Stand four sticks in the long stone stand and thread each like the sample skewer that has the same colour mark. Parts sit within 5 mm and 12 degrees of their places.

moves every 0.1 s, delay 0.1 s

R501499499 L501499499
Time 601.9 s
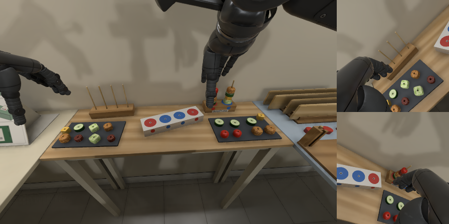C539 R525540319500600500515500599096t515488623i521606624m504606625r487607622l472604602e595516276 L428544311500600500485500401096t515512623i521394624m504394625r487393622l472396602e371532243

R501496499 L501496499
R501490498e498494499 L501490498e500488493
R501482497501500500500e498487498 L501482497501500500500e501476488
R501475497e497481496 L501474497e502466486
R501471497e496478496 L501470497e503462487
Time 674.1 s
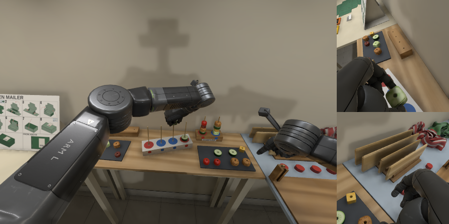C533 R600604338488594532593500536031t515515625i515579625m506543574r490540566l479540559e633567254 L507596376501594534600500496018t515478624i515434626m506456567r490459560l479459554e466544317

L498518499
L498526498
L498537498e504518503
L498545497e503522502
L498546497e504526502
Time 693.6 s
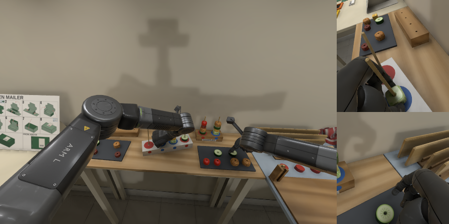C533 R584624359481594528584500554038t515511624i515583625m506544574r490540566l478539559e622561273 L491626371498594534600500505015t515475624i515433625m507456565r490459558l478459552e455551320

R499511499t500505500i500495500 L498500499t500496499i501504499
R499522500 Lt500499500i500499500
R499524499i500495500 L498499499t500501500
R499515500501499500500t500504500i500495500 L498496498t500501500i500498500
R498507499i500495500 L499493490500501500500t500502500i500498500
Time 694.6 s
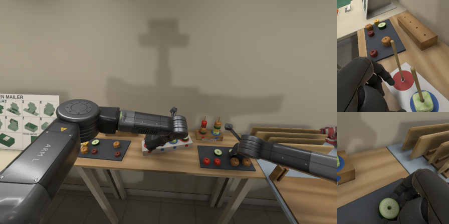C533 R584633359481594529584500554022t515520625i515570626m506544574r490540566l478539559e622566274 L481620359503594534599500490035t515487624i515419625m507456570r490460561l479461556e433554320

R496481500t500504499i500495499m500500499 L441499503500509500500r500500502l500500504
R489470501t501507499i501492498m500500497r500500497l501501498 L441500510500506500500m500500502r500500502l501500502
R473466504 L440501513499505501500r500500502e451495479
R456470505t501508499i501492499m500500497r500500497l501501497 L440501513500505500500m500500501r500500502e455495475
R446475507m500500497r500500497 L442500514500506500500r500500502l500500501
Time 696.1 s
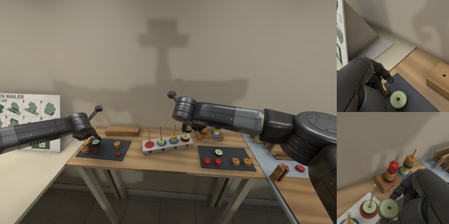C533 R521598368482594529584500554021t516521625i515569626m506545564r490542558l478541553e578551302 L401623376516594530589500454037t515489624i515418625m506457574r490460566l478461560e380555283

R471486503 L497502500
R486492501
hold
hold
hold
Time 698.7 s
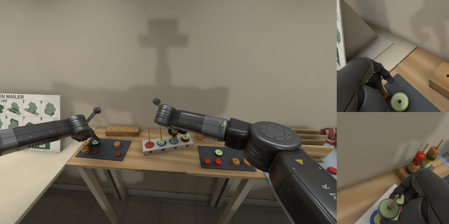C533 R510614376481594529584500554021t516521625i515569626m506545564r490542558l478541553e564563304 L400624376516594530589499454037t515489624i515418625m506457574r490460566l478461560e380555282

hold
hold
R501499499
hold
Rt500504499i500496499 L501505499t500495500i500505500
R501500500t500501500i500499500 L501517499
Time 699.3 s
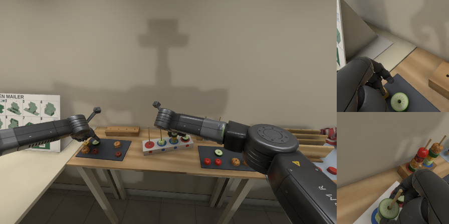C533 R510615376481594529584500554021t516521625i515569626m506545564r490542558l478541553e564563304 L400624376516594530589499454037t515489624i515418625m506457574r490460566l478461560e380555283

Rt500499500i500501500 L501523499500500501500i500505500
R501498500t500498500i500502500 L501519499t500496500i500505500
R502492496t500498500i500502500 L502511499
R504483491500499500500t500497500i500503500 Lt500496500i500504500
R509481484500495500500t500493500i500509500m500499504r500500502l500500502 Lt500496500i500504500
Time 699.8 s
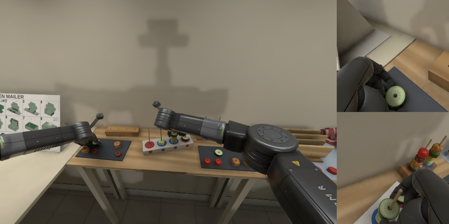C533 R510614375481594529584500554025t515518625i515571626m506545564r490542558l478541553e565562304 L400633376516594530589500454026t515483624i515426625m506457574r490460566l478461560e381558285

R516487476500488500500i500509500m500500506l500500503 Li500504500
R527496473500482500500t500497500m500500506r500499506l500500503 L500498499t499496500i500504500
R538501474500480500500m500499505 L500496499t499495500i500504500
R547505478500480500500m500499504r500499504l500500502 L502487498t499499500i500504500
R552507480499479500500 L507474498t500497499i500503499l501500499
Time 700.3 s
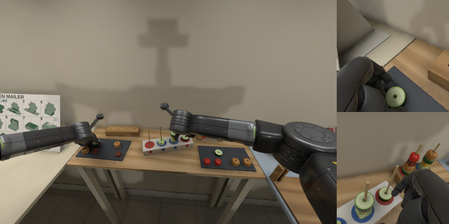C533 R522610364475594524568499573035t515513625i515581626m506544572r490541564l478541556e591559298 L400632376516594530589500454021t515479625i515430625m506457574r490460566l478461560e381558284

R556508482499479500500r500500502 L519466495t501493499i501506499m500500497r500500497l501500497
R557508482500479500500l501498502 L537468491t501493499i500504499e505488505
R556508483500480500500l501498502 L550473489i500505499m500500497r500500497l500500497e510488513
R556508483500480500500 L556474489m500500497r500500497l500500498e514488518
R555508484499480501500 L556476488t501493499i501507499m500500497l500500498e517488520
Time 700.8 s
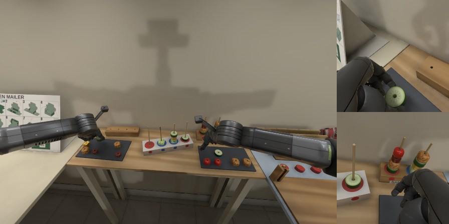C533 R548615356469594513538500593034t515513625i515581626m506543574r490541566l479539559e620561277 L415619373515594531589500454020t515479624i515430625m506457571r490460563l479460556e383553288

R554507484500480501500 L555477487m500500497r500500497l500499498e519486521
R555507483500479500500 L555477487m500500497r500499498l501499498e523485523
R554507483500479500500 L555476488m500500497r500499498l500499498e528484525
R545510486500483500500 L555477488m500499498l500499498e530486525
R532513490501488500500 L555476488e532486524
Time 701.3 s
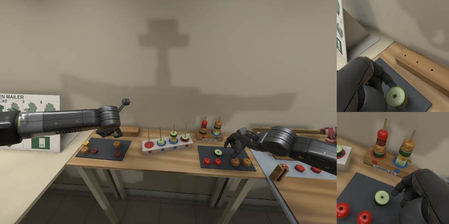C533 R575619348466594501504500600034t515513625i515581626m506543574r490541566l479539559e633560256 L442607368515594531589501454020t516479624i515431625m506456566r490459559l478459553e395545300

R517512494500493499500 L555476488m500499499r500499499e535484523
R507507497 L554477488e539484522
R501500499500499500500 L547479489e536486518
L536485491e529490513
L522489494
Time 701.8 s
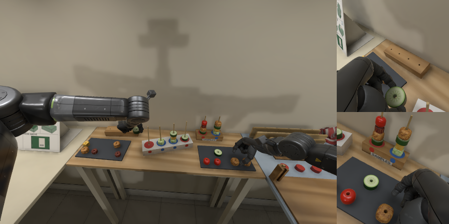C533 R581623346466594498496500600034t515513625i515581626m506543574r490541566l479539559e634561253 L468596362515594530589501454020t516479624i515431625m506455564r490458558l478459552e412538310

L510494497
L501498499
hold
R498499499
hold
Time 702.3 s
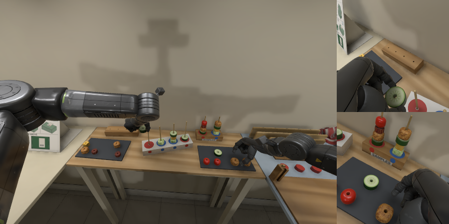C533 R581623346466594498496500600034t515513625i515581626m506543574r490541566l479539559e634561253 L472595361515594530589500454020t516479624i515431625m506455564r490458558l478459552e414538311

hold
R498499499 L498499499
R497499499
hold
hold
hold
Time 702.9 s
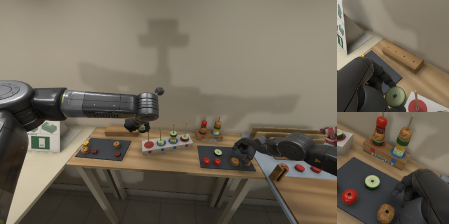C533 R581623346466594498496500600034t515513625i515581626m506543574r490541566l479539559e634562254 L472595361515594530589500454020t516479624i515431625m506455564r490458558l478459552e414538310

L505500509
L510500517
L511500519
L508499515
L505500509
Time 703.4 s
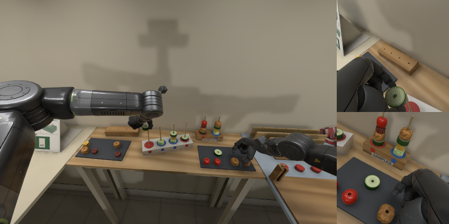C533 R581623346466594498496500600034t515513625i515581626m506543574r490541566l479539559e634562254 L475595368515594530589500454020t516479624i515431625m506455564r490458558l478459552e419539313

L502503503
L499506500
L498510499
L497519498e500508502
L497529498e500512503
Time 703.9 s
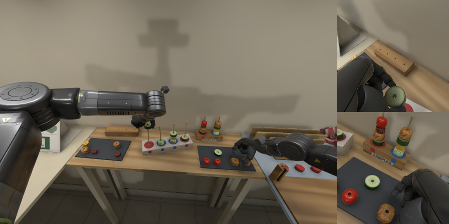C533 R581623346466594499496500600034t515513625i515581626m506543574r490541566l479539559e634562254 L477598370515594530589500454019t516478624i515432625m506455564r490458558l478459552e420541314

L496538499t500493499i500507499r499499499e501516504
L496544498e502522505
L496546497t499498500i500501500m500500501r500500501l500500501e502524505
L496542497t499498500i500502500m500501502e503522504
L497530498t499496499i500503499l501501501e501514502
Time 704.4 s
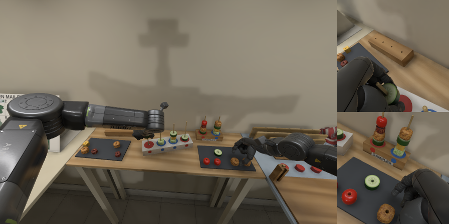C533 R581623345466594498496500600034t515513625i515581626m506543574r490541566l479539559e634561253 L475618369515594530589500454012t516473624i516436625m506455565r490458558l478459553e421551316

L497520498t499494499i500505499m500500501
L497510498t499493499m500499500r500500499
Lm500499499l500500499
hold
Lr500499499l500499499
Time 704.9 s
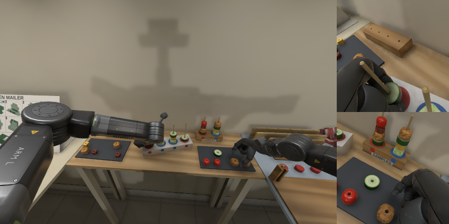C533 R580624346466594498496500600034t515513625i515581626m506543574r490541566l479539559e634562254 L475626369515594530589500454011t517473624i515438625m506455565r490458558l479459553e421554317

hold
L499499499
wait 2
L498499499
R499503499t500504500i500496500 Lt499497499i501502499
R499515499t500505500i500495500 Lt500499500i500501500
R499523499i500495500 L498499498t500501500i500499500
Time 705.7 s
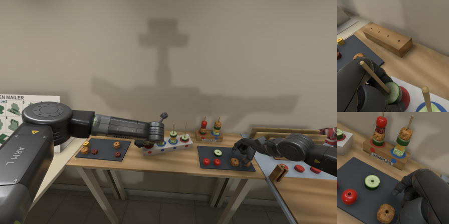C533 R580625346466594498496500600031t515515625i515579626m506543574r490541566l479539559e634563254 L475626369515594530589500454011t517473624i516437624m506455564r490457557l478458552e422554317

R499521499t500504500i500494500 L498497498t500501500i500498500
R499512499t500504500i500493500 L497494496t499502500i499498500
R499505499t500504500i500493500 L495488490t499502500i499497500
Rt500504500i500493500 L485486487500499500500t499508500i500492500m500500502r500500502l500501502
Rt499505500i500493500 L466489493500497499500i500491500l500500503
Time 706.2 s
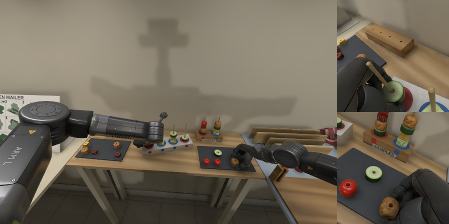C533 R581633346466594498496500600020t516521625i515569626m506543574r490541566l479539559e633565255 L474624366515594530589500454017t517476624i515433625m506455565r490457557l478459552e418552315

R498497499t500501499i500497499 L449495500500495499500t499505500m500502505r500503504l500502505e462496483
R498495499t500505499i501493498m500500499r500500499 L442498504500494500500i500496501m500501507r500502504l500501503e461496479
R497488501t501508498i501491497m500500497r500500497l500500498 L441499505500494500500t499500500e463499478
R496477502i501492498 L441499505500494500500m500500504r500500502l501500502e464501476
R488467508t501509499m500500497r499500497l501500497 L440498505500494500500m500500502r500500502e465500474
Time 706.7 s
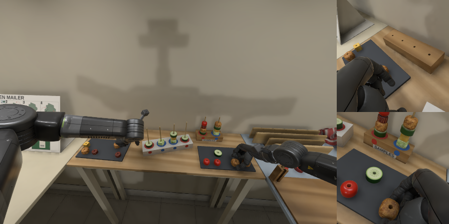C533 R580630346466594498496500600018t515521624i515565625m507544572r491541564l479539558e634564255 L449622367513594531593500462027t515482624i515424626m506456573r490460563l478460557e400551305

R474466517t501508499m500500497r499500497 L440498504500494500500r500500502e470500475
R461468525m500500497r500500497l501501498 L440499505500493500500r500500502l500500501
R456470530m500500497r500500497l500500498 L441498506501493500500
R456472531 L441499505500493500500l500501501
R455472531m500500497r500501498l500501498e470485541 L441498504500494500500
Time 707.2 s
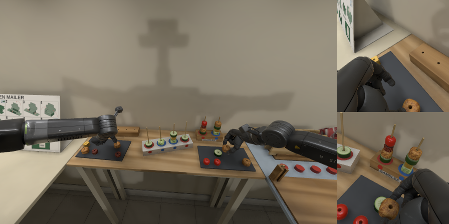C533 R565615357466594498496500600018t516522624i515566625m507544567r490540560l479539555e626559270 L420621370510594533596500473027t515482624i515424626m506457574r490460565l479460559e386553292

R456471529 L441498504500494501500e483503479
R457472528 L443497504501494501500e486502481
R458472529m500501499r500501499l500501499 L450499504501495500500e490502486
R458473529 L464506502500496500500e494503491
R461474527 L480508501
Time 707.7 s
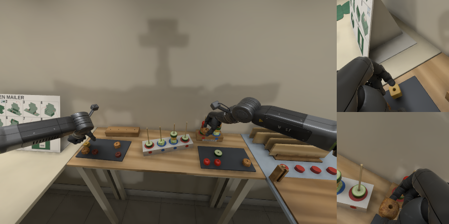C533 R543601372466594498495501600018t516522624i515566625m507544565r490542558l479541552e608551287 L392622372507594533598499482027t515482624i515424626m506457574r490460566l479461560e380555283

R469479521 L492506499
R481486514
R492493505
hold
hold
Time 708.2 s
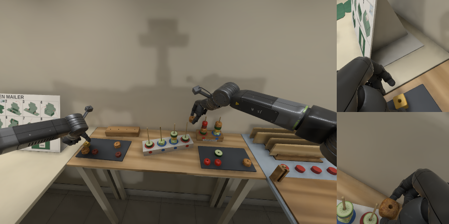C533 R532594380466594498496500600018t516522624i515566625m507545564r490542558l478541552e599549293 L388624372506594533599500483027t515482624i515424626m506457574r490460566l479461560e380555283

hold
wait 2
R501499499 L501498499
R503499499 L502498499
hold
L502498499
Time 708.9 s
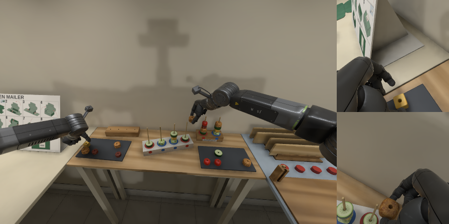C533 R532594380466594498496500600018t516522624i515566625m507545564r490542558l478541552e599549293 L389624372506594533599500483027t515482624i515424626m506457574r490460566l479461560e380555283

hold
hold
R493499500
R487499502
R485499502
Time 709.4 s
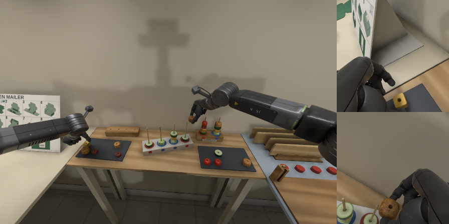C533 R529594380466594498496500600018t516522624i515566625m507545564r490542558l478541552e597549294 L389624372506594533599500483027t515482624i515424626m506457574r490460566l479461560e380555283

R488499501
R493501500
R498503499
R501506499
R501510499
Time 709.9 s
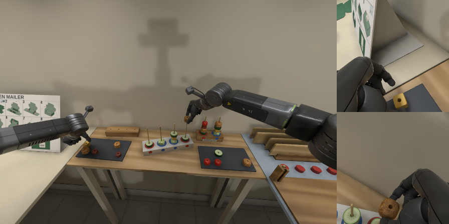C533 R526596381466594498496500600018t516522624i515566625m507545564r490542558l478541552e594550296 L389624372506594533599500483027t515482624i515424626m506457574r490460566l479461560e380555283

R501521498
R500533497
R499546497
R499550497
R499542497
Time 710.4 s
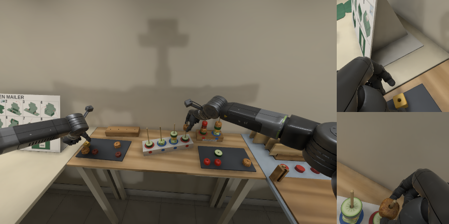C533 R525614381466594498496500600018t516522624i515566625m507545564r490542558l478541552e594558296 L389624372506594533599500483027t515482624i515424626m506457574r490460566l479461560e380555283

R500527498
R501512499
R501504498
hold
hold
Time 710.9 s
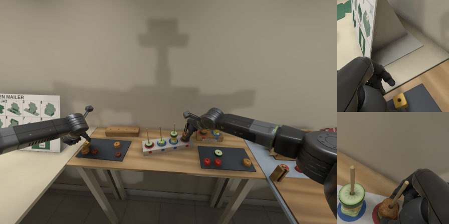C533 R525621380466594498496500600018t516522624i515566625m507545564r490542558l478541552e594562297 L389624372506594533599500483027t515482624i515424626m506457574r490460566l479461560e380555283

hold
hold
R501499499t500506499i500495499 L501511500t500497500i500504500
Rt500502500i500498500 L502522500501499500500t500495500i500506500
Rt500499500i500501500 L502524499t500495500i500506500
R502497499t500499500 L501515499t500496500i500506500
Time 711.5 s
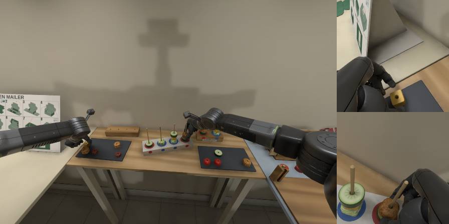C533 R525622380466594498496500600020t515521625i515567626m507545564r490542558l478541552e594562297 L389631373506594534599500484020t515478624i515429626m506457574r490460566l479461560e381557285

R508492497t500498500i500501500 L500506498t500496500i500507500
R518488493500502500500t500498500i500502500 L501501498t500496500i500507500
R530489486500508500500t500495500i500507500m500500502r500500501l500500501 Lt499496500i500507500
R539493478500514500500t500490500i500513500m500499505r500499504l500500503 Lt500495500i500502499
R544496474500518500500i500512500m500500506r500499504l500500503 L502496499t500498500
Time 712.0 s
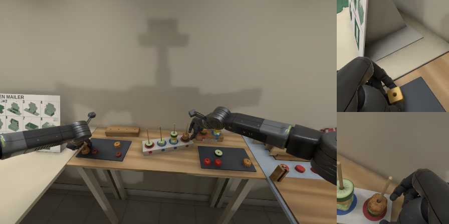C533 R535618376466594502505500600030t515515625i515575626m507544567r490541559l478541554e603559292 L389633372506594534599500484011t515473625i515436626m506456574r490460566l479461560e381558285

R545497472500519500500t500496500m499500506r500500504l501498505 L502491499t500496499i501508498l500500499
R544497473500519500500m499500505r499500503l501498503 L504480499t500494498i501510498m500500497r500500497l501500498
R544497472500519500500i500501500l500499503 L509471498500499500500t500496499i501507499l501500497
R544498472500519500500r500500502e526496474 L525468497500497500500t501495499m500500497r500500497e505488507
R544498473499519500500r500500502 L542471497500496500500m500500497r500499498l500499498e512486515
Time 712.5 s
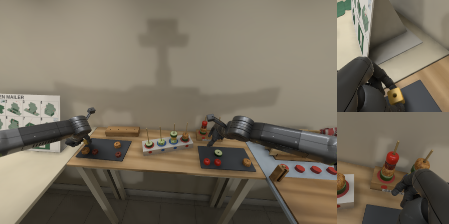C533 R558617363469594514538499593038t515510625i515582626m506544574r490541564l478539559e619557278 L393623372505594534599500486011t515473625i516438626m506456571r490460563l479461557e381555285

R543498474499518500500 L553475496500496500500m500500497e519486523
R541498475499518500500r500499501 L555476496500495500500
R533498479500515500500 L555477495499495501500t500493499r499500499l500499499
R523498485500510500500 L554477495499495500500t500493498i500506498m500500499r499499498
R512498492500505500500 L555478495500495500500t501492498i501507498m500500498l500499498e531489527
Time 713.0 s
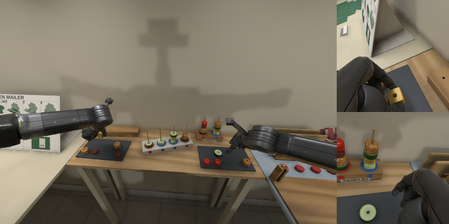C533 R575616353473594522561500579038t515511625i515582626m506544574r490540566l478539559e627557267 L419612371502594534600500494011t515473625i515438626m507456568r490459561l479460555e391549297

R505499497 L554478495500495500500t501492498i501508498m500500498r500499498e534487526
L554479495500495500500t500493498i501507498m500500498l500500498e537486525
L554479495500495500500i501508498
L555479495500495500500t500495499i501505499
L555479495500496500500m500500501l501500501e544489520
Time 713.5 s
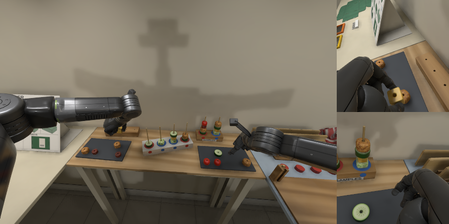C533 R576616353473594522563500578038t515511625i515582626m506544574r490540566l478539559e628557266 L447601369499594535600500503011t515473624i515438626m507456566r490458559l478459553e410543310

L554480495499496499500r500501501e549479516
L555480495500496499500m500500502e555469511
L554481495500495500500e558466505
L554483495500496500500e560470501
L554489495500496500500e558485501
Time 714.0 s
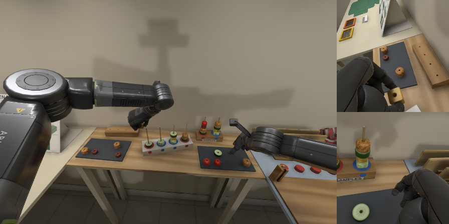C533 R576616353473594522563500578038t515511625i515582626m506544574r490540566l478539559e628557266 L474593367496594534599500510011t515473624i516438626m507456568r490459560l479459554e437530315

L553497495500497500500e553499502
L542506495e542508503
L529508497t501494499i500506498
L514506498500500499500t501493499i500507498m500500499
Lt501495499i500505499
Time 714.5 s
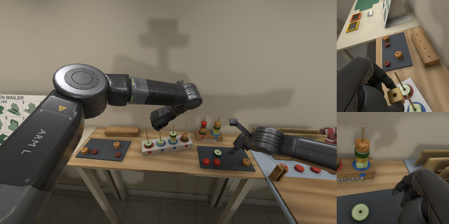C533 R576616353473594522563500578038t515511625i515582626m506544574r490540566l478539559e627557266 L493594366495594534599501513011t515473624i515438626m507456568r490459560l479459554e455532316

L498499499i501505499
Lm500500501l500501501
Lr500500501
hold
R499499499
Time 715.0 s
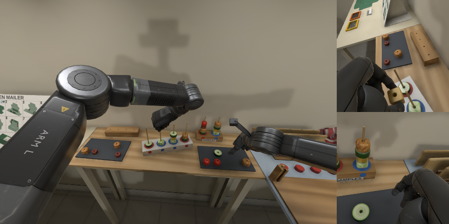C533 R576616353473594522562500578038t515511625i515582626m506544574r490540566l478539559e627557266 L493594366496594534599500513011t515473624i516438626m507456568r490459561l478460555e455532316

R498499499 L497499499
hold
R498498499
R498498499
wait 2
L496500505
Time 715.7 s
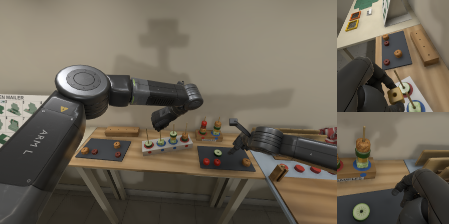C533 R576616353473594522563500578038t515511625i515582626m506544574r490540566l478539559e627557266 L492594366496594534599500513011t515473624i516438626m507456568r490459561l478460555e455531316

L493500510
L492500512
L494500509
L496502505
L498504501
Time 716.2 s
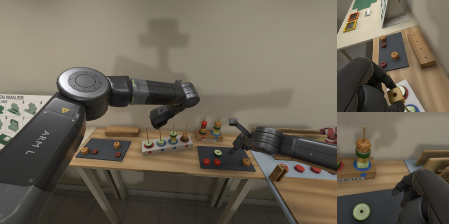C533 R576616353473594522563500578038t515511625i515582626m506544574r490540566l478539559e627557266 L490595370496594534599500513011t515473624i516438626m507456568r490459561l478460555e454533316

L498506499
L499510499
L499521500
L500533501
L500543502e507525506
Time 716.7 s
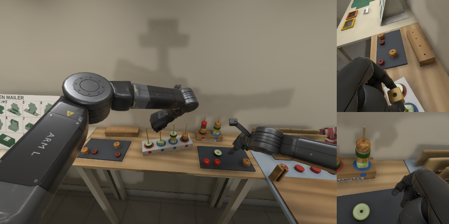C533 R576616353473594522563500578038t515511625i515582626m506544574r490540566l478539559e627557266 L490604371496594534599500513011t515473624i516438626m507456568r490459561l478460555e455538318

L500546502e510525505
L500539501
L500526500
L499511499
L499503499
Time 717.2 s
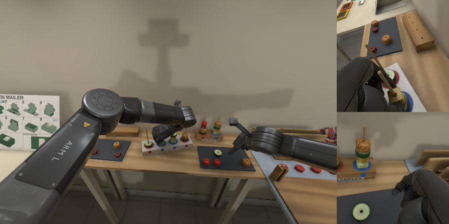C533 R576616352473594522563500578038t515511625i515582626m506544574r490540566l478539559e627557266 L491621372495594534599500513011t515473624i516438626m507456568r490459561l478460555e458547319

hold
L499499499
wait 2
Le505493498
Le509489497
Lt500497499i500503499e510487496
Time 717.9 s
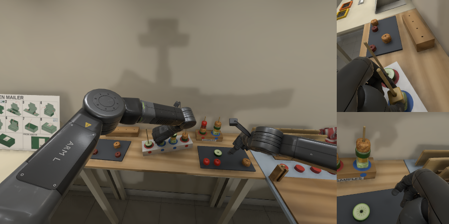C533 R576616352473594522563500578038t515511625i515582626m506544574r490540566l478539559e627557266 L491621372496594534599500513011t515473624i516438626m507456568r490459561l478460555e460545319

L499500499t500499500i500501500
Lt500501500i500499500
L498499499t500502500i500498500
L500495496t500502500i500498500e507489496
L501489488t500503500i499497500e523465486
